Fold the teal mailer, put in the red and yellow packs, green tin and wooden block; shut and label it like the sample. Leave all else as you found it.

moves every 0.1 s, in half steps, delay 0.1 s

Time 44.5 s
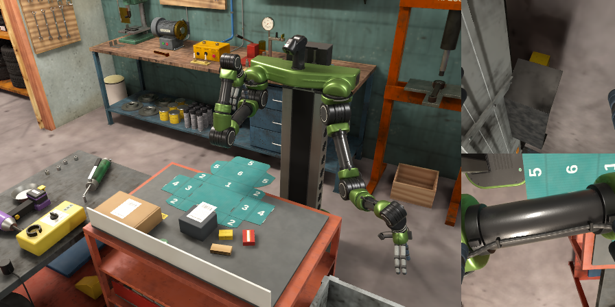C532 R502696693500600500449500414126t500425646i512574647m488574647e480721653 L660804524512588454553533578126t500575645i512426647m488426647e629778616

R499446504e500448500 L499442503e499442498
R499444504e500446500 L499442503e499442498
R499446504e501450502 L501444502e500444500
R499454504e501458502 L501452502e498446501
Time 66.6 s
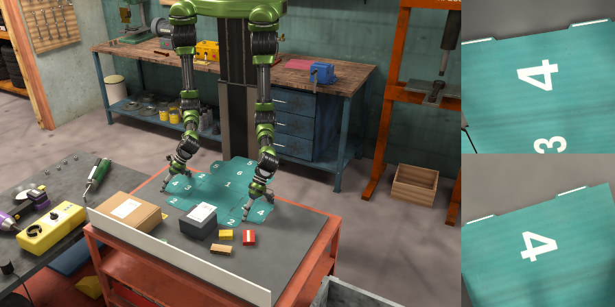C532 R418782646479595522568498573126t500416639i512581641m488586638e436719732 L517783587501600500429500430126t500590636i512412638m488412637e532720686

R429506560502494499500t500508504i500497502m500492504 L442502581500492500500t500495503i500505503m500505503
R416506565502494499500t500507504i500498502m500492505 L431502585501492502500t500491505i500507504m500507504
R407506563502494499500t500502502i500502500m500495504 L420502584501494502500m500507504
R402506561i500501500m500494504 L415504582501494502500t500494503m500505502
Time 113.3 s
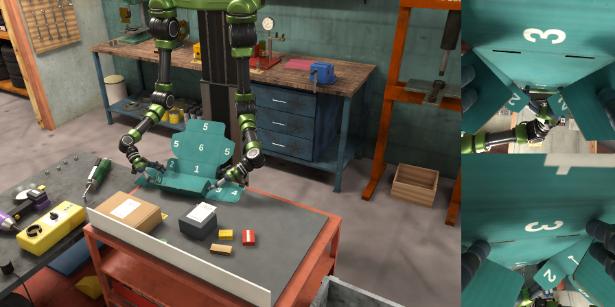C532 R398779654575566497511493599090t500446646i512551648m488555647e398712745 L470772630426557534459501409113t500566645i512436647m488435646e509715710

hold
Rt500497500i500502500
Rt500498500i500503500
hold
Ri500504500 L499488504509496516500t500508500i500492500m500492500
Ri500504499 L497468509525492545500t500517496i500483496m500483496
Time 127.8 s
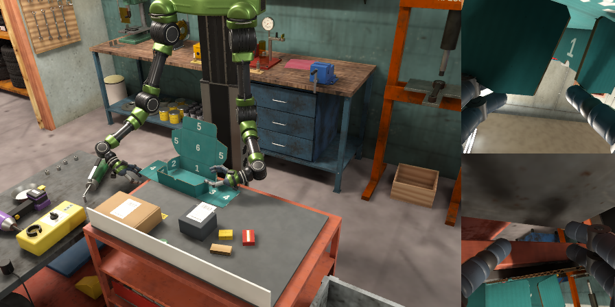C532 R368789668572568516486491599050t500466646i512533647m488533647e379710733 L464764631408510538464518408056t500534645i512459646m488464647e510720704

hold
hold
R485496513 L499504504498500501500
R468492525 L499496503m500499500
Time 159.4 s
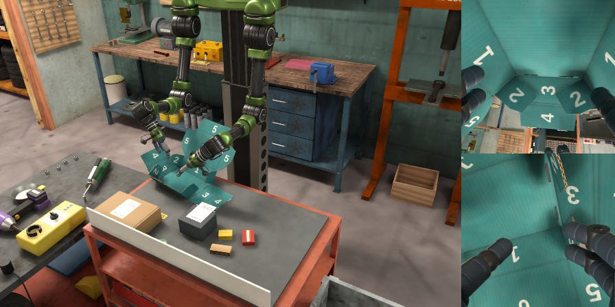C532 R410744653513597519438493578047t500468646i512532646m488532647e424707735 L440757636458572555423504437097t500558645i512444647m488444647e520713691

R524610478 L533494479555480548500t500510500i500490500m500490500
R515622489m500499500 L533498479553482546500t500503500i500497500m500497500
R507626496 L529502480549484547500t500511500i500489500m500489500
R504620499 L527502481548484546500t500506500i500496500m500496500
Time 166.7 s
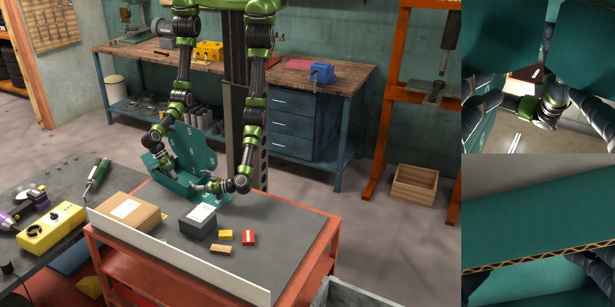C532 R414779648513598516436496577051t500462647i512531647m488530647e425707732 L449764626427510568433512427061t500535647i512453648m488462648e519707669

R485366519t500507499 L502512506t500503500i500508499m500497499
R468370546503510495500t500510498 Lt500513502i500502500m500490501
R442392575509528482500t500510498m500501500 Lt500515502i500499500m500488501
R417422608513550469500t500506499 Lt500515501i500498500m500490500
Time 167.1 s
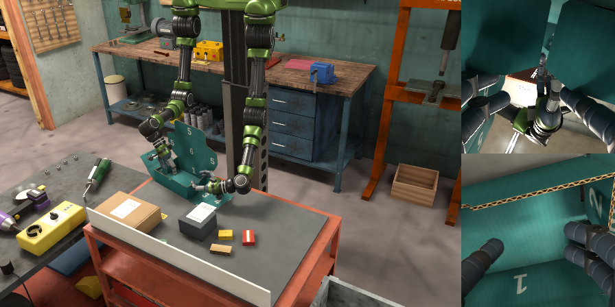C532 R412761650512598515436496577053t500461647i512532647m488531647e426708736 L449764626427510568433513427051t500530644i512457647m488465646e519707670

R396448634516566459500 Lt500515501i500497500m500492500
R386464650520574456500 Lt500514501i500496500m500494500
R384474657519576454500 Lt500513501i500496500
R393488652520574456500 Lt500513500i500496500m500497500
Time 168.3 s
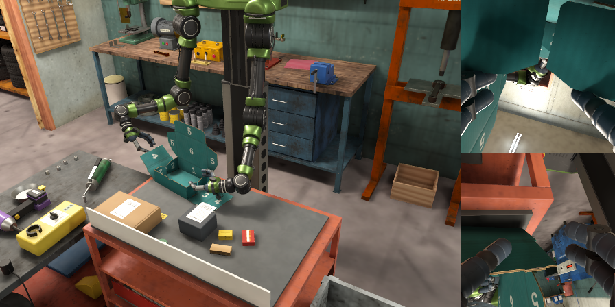C532 R381761698570571493522487597049t500467646i512532647m488532647e421712758 L449764626427510568433511427070t500540646i512455647m488451647e519707669

R526504477
hold
R505500494500502500500
hold
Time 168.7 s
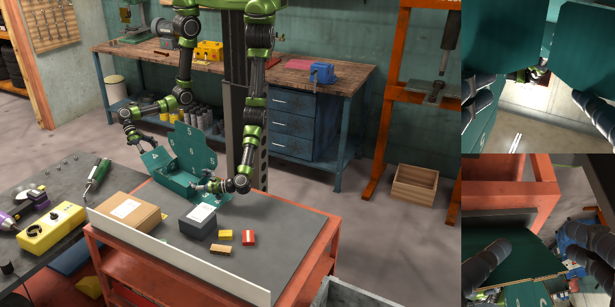C532 R385763695571570492524486596049t500467646i512532647m488533647e424712758 L449764626427510568433511427070t500540646i512455647m488451647e519707669

hold
R511486488499496503500
R522472478495492504500
R530460469494490506500
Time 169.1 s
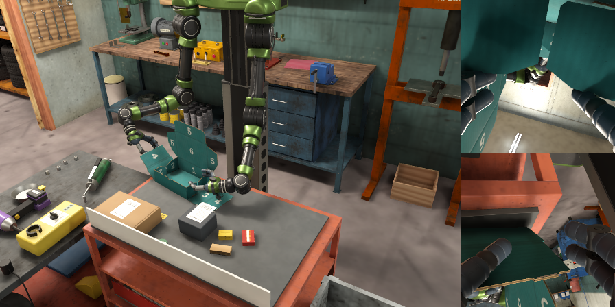C532 R385763694571570492525486596049t500467646i512532647m488533647e424713759 L449764626427510568433511427070t500540646i512455647m488451647e519707669

R533456466493490504500
R533454466493490504500
R535456464492488507500
R539466458492480513500
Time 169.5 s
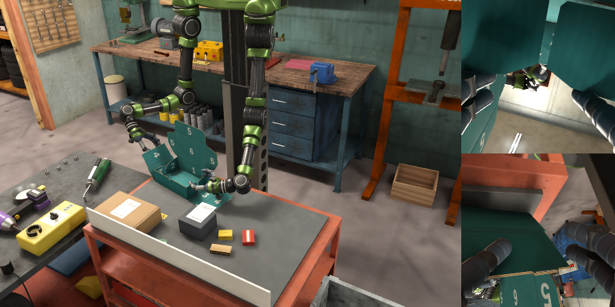C532 R390756690569572493520490598049t500467646i512532647m488533647e426713759 L449764626427510568433511427070t500540646i512455647m488451647e519707669

R547476449492472521500
R552486446492468528500
R553488443493466530500
R553490443491464530500t500499500
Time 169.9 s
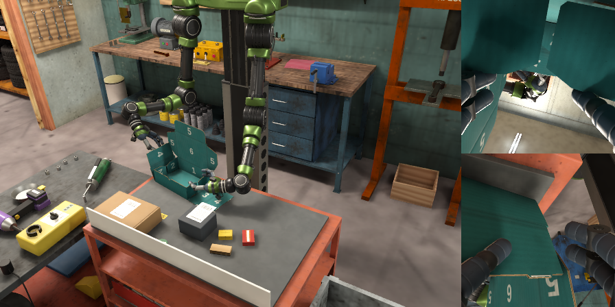C532 R397752683562578499507496600049t500467646i512532647m488533647e428713757 L449764626427510568433511427070t500540646i512455647m488451647e519707669

R550490446493466530500
R538494461494474521500
R522496476
hold
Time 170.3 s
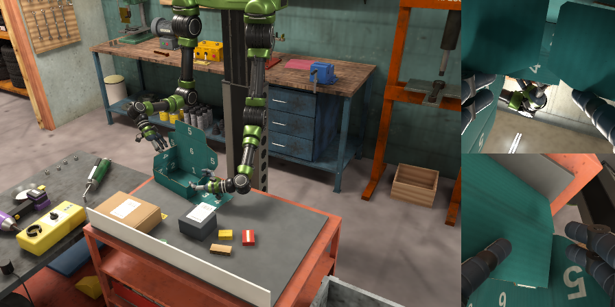C532 R404751675548587506489500599049t500467645i512532647m488533647e429713755 L449764626427510568433511427071t500540646i512454647m488451647e519707669

Rt500498500
hold
hold
Rt500497500 L501514504t500511500i500496500m500499500
R501504497497496503500 L504514505t500513500i500494500m500497500
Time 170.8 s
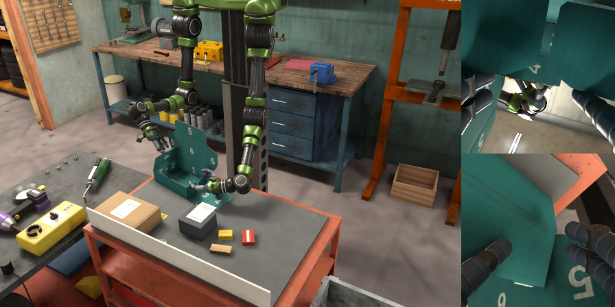C532 R405750673547588506487500599048t500467645i512532647m488533647e429713755 L449764626427510568433511427071t500540646i512454647m488451647e519707669

R508514487486482515500 Lt500514500i500492500m500495500
R517526476471466528500t500496501 Lt500514500
R525536467460452538500 Lt500516499i500491500
R527542466455446542500 Lt500517498i500490499
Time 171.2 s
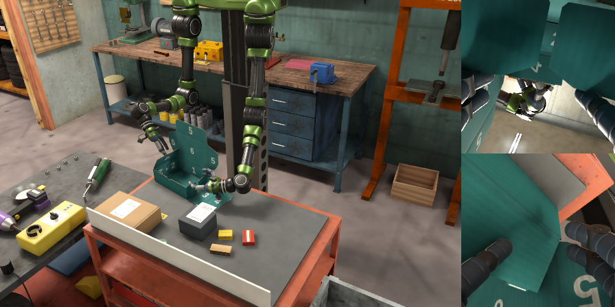C532 R406753671539592503476507597048t500467645i512532647m488533647e430713756 L449764627427510568433511427077t500544647i512452647m488447647e519707670

R520544471453446538500t500496501 Lt500519497i500489499
R512546477453448532500 Lt500519497i500489499
R505548484452448526500 L501518502t500518497i500490499
R500546485454452521500t500497500 Lt500517497
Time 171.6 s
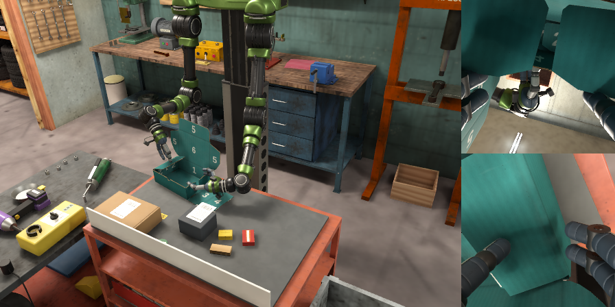C532 R409759667520597487446522581050t500465646i512532647m488533647e434714760 L449763627427510568433510427088t500552646i512446647m488446647e519707670

R499534490467464515500 Lt500516497i500493498
R499520492482480508500
Lt500514497
Rt500501500 Li500495499
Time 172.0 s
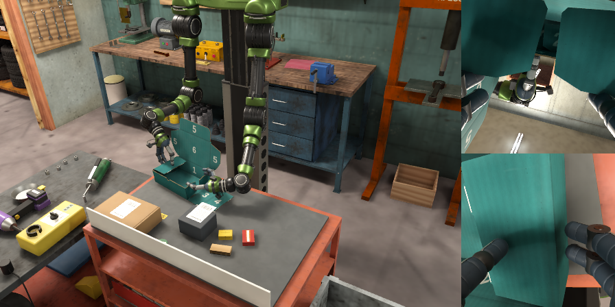C532 R409764665517595473430531565052t500463646i512532647m488533647e435714763 L449763627427510568433510427094t500556646i512444646m488446647e519707670

hold
Li500496499
R501510496509500508500t500502500i500498500m500499500 Lt500499500i500503500m500502500
R502520493519500521500t500506499i500495499m500495499 Lt500486501i500511501m500510500
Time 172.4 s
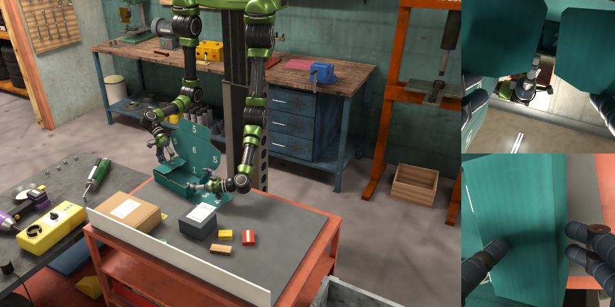C532 R409764665517595472430531564052t500464646i512532647m488533647e435714763 L449763627427510568433509427095t500557645i512444646m488446647e519707670

R506532492529500533500t500512498i500491499m500491499 Lt500476500i500519501m500517500
R506536492532500536500t500518496i500487497m500486497 Lt500478498i500518500m500518499
R505538494529500531500t500514497i500491498m500490498 Lt500492499i500508500m500507500
R502538499519500521500t500498501i500504501m500503501 Lt500503500i500504500m500498500
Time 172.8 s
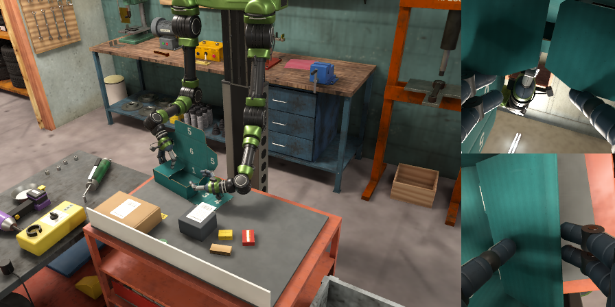C532 R409769664502599487427510567036t500473644i512526646m488526645e435714761 L449764626427510568433512427060t500535645i512455647m488462647e519707670

R501542502512500513500t500495503i500504502m500503502 Lt500509501i500501500m500492501
R499542503507500508500t500492503m500504502 Lt500510501i500499500m500492500
R497538503506500506500t500504500i500496500m500497500 Lt500511500i500498500m500493500
R495530504t500507499i500494499m500495499 Lt500511500i500497500m500494500
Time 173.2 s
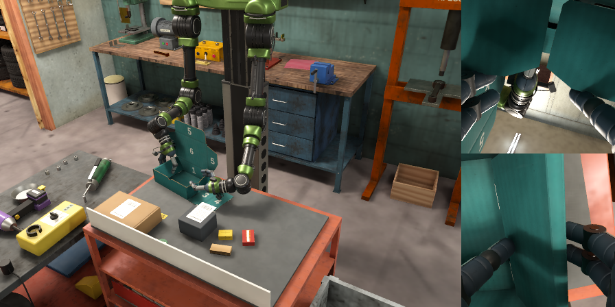C532 R409775665494600494426499568043t500469646i512529647m488529647e434713759 L449764626427510568433512427066t500538646i512454647m488456647e519707670

R495522504504500505500 Lt500511500i500497500
R495514504504500505500t500505499i500496499m500496499 Lt500511500i500496500m500497500
Rt500505499i500497499m500496499 Lt500512500
R495506504503500503500 Lm500498500
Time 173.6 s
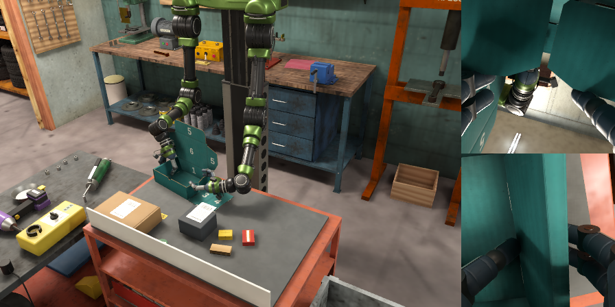C532 R408778665491599496426496568030t500476645i512523646m488524646e434713758 L449764626427510568433512427070t500540646i512454647m488451647e519707670

R495504504i500498500 Li500496500
R495504504t500504499i500498500m500498500
R494502506i500497500m500498500
R494502506499500498500t500506499i500497500m500497500 Li500496500
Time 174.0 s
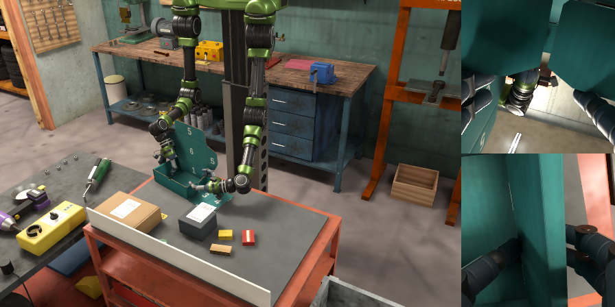C532 R408778666490599497426495568026t500478644i512521646m488521645e434713758 L449764626427510568433511427073t500542646i512453647m488450647e519707670

R492502507499500496500t500507498i500497499
R492502507t500508498i500497499m500497499 Lt500510500
R492502507497502497500t500509497i500497499m500497499
R492502507t500510497m500497499
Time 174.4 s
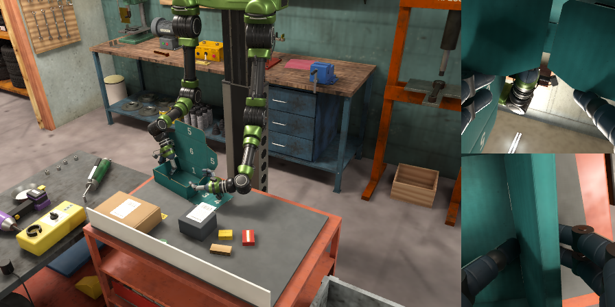C532 R407778666491600496426496568024t500477645i512518645m488518645e434713758 L449764626427510568433511427073t500542646i512453647m488450647e519707670

R492502507t500511497i500497500
R494502506499500498500t500512496i500497499m500497499
Rt500514496i500496499m500496499 Lt500510499
Rt500514496i500496499m500495499
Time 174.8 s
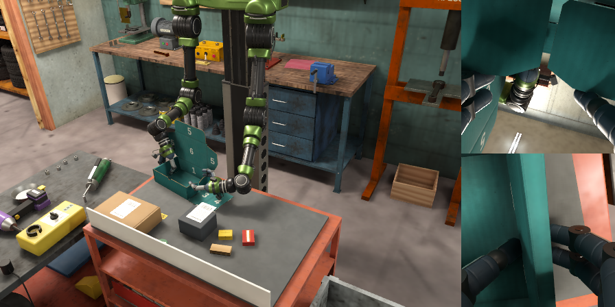C532 R407778667493600495427498568019t500479644i512515644m488515644e434714759 L449764626427510568433511427074t500542646i512453647m488450647e519707670

Rt500514496i500495499
Rt500514496i500494499m500495499 Li500496500
Rt500513495i500493498m500493498
Rt500513495i500492498m500492498
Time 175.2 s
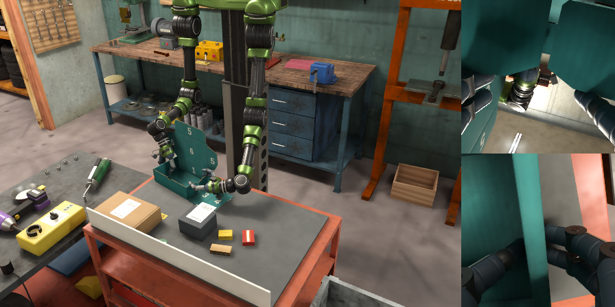C532 R406778667493600495427498568010t500485643i512512644m488512644e434714759 L449764626427510568433511427074t500542646i512453647m488450647e519707670

Rt500514494i500492497
Rt500515494i500491497m500492497
Rt500513495i500490497m500491497
Rt500514494i500490496m500490496
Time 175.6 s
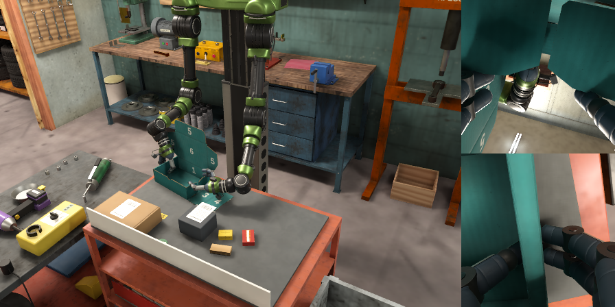C532 R406778667493600495427498568004t500488643i512510644m488510643e434714759 L449764626427510568433511427074t500543646i512453647m488450647e519707670

Rt500515494i500489496m500489496
Rt500513495i500490496m500491497
Rt500505498i500496499m500497499
Rt500499500i500501500m500501500
Rt500498500i500502500m500502500
Rt500497500i500503500m500503500
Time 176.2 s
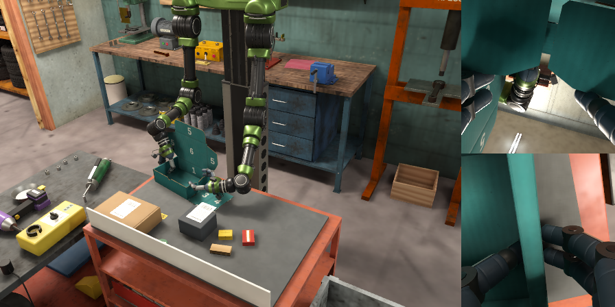C532 R406778667493600495427498568007t500487644i512511645m488511644e434714759 L449764627427510568433511427074t500543646i512453647m488450647e519707670

Rt500496500i500504500m500504500
Rt500489500i500512501m500511501
Rt500489501i500512502m500511502
Ri500510502m500510502
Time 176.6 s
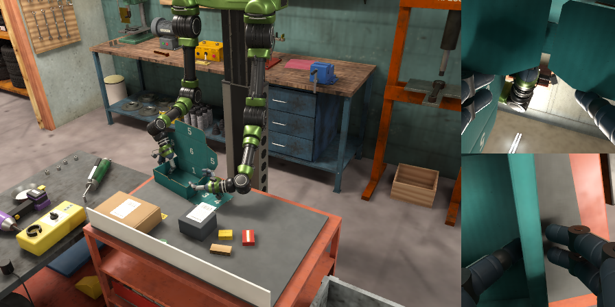C532 R406778667493600495427498568021t500480644i512518645m488517645e434714759 L449764626427510568433511427075t500543646i512453647m488450647e519707670

Rt500496501i500506501
Rt500498501m500504501
hold
hold
hold
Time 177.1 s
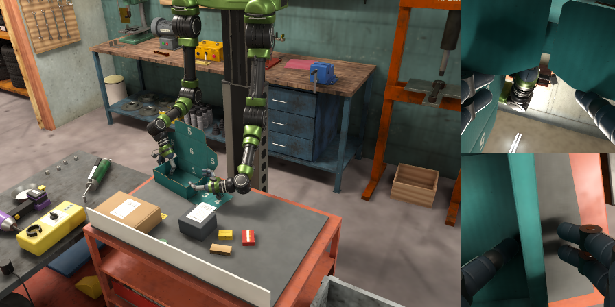C532 R406778667493600495427498568036t500473645i512526646m488526647e434714759 L449764626427510568433511427075t500543646i512453647m488450647e519707670

R500498500
R499476498497500499500
R499448498494500495500
R499424498494500494500
R500416500493498492500
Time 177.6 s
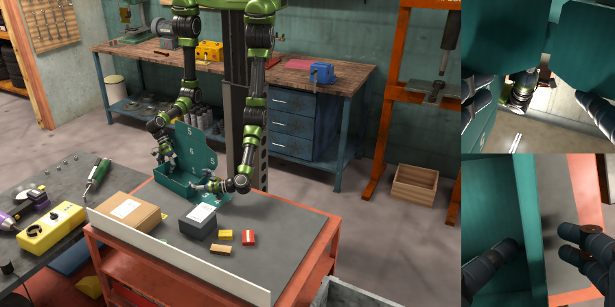C532 R406774667494600493427500568036t500473645i512526646m488526647e434714760 L449764626427510568433511427075t500543646i512453647m488450647e519707670

R497418503495498491500
R492426507495498491500
R478448517499500492500
R467474527502500493500
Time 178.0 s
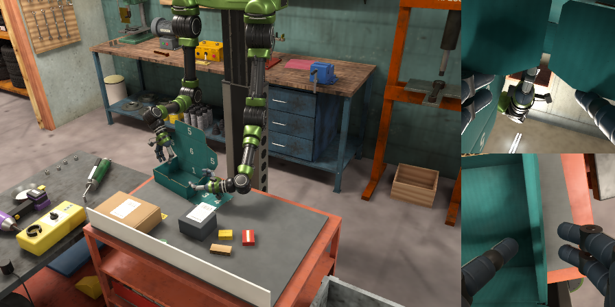C532 R406761667499599490426506567036t500473645i512526646m488526647e434714760 L449764626427510568433511427075t500543646i512453647m488450647e519707670

R468502525505500494500
R480522517
R492534507
R498536501
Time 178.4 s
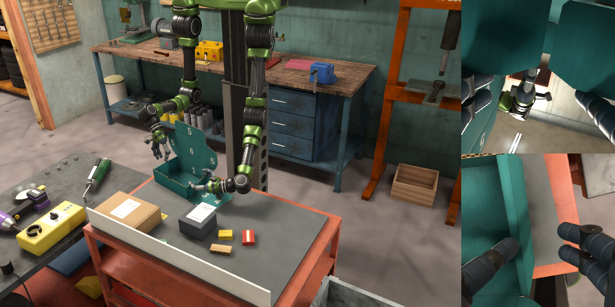C532 R401761671502600491426507567036t500473645i512526646m488526647e434714760 L449764626427510568433511427075t500543646i512453647m488450647e519707670

R500536500
R500540500
R499540503t500499501
Rt500498502
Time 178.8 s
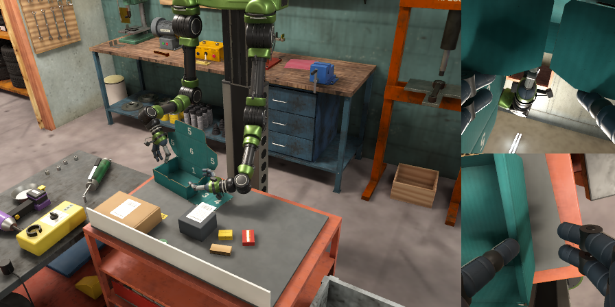C532 R402763671502599489426509567034t500475644i512526646m488526647e434713760 L449764627427510568433511427077t500545646i512454647m488450647e519707670

Rt500497503
hold
Rt500496504
hold
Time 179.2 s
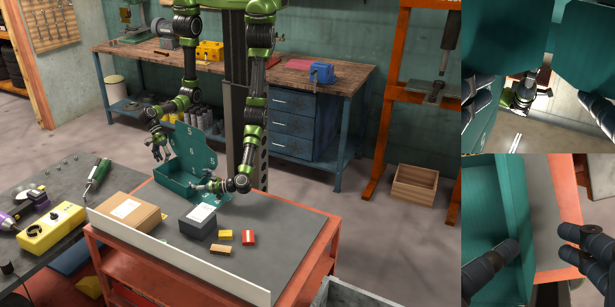C532 R402763671503599488426510567034t500474644i512526646m488526647e434713760 L449764627427510568433511427077t500546646i512454647m488450647e519707669

R499532503t500496504 L499510503
R499526503 L498502501500500500500
R498520501t500495504 L497488499497502499500
R500514500 L497472497493508498500
R499512498t500494504 L494458495486516494500m500499499
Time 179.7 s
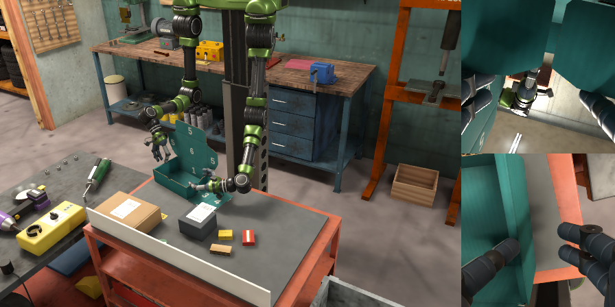C532 R401763671503599488426510567034t500474645i512526646m488526647e434714760 L450763627427510568433511427079t500548646i512453647m488450647e520708671

R500512500506500505500 L492452494479526492500t500501500m500500499
R498510501t500493503 L489454491472534490500t500499500m500499499
R498502501 L486460488467540488500t500492500i500505500m500504500
R505494496 L482464485462542487500t500497500i500502499m500503500
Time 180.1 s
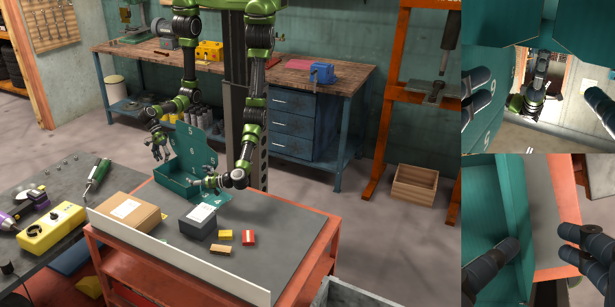C532 R401762671503599490426509567035t500474647i512526646m488526647e434714760 L449757626436520574425506434085t500552645i512449647m488450646e519708671

R515486487499500504500t500494501 L480464483460544487500t500496500i500504499m500505500
R525484479497502505500t500497500i500499500m500499500 L482464485460546487500t500497500i500504500m500505500
R531492478495502506500t500499499 L484462488460546487500i500502500m500502500
R529506480497500505500t500508498i500499500 L484462490460546486500t500488499i500509500m500508500
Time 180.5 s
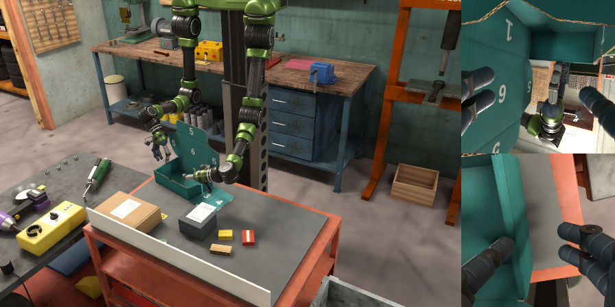C532 R403761669501600490426507567040t500468648i512526646m488526647e434714760 L446752623457540581412500453076t500547645i512453646m488454646e514705665

R519522488499500504500t500512496i500497499m500497499 L483464493460544486500t500496500i500505500m500505500
R511534494t500509498i500495500m500495500 L482468497462544485500t500491500i500508500m500508500
R504540499501500502500 L482472504462544487500t500500501i500502500m500502500
R501536502501500502500t500503501m500496501 L481476514464542486500t500497500i500502500m500502500
